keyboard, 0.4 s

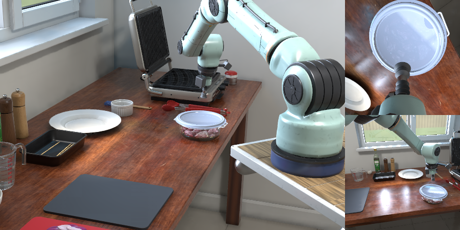R 126 596 1974, -6 98 21, 75 19 -63, 40. Camera 1509, 1 32 95, 100 -2 0

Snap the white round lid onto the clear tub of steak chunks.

> d8 r43 s26 i11 j3
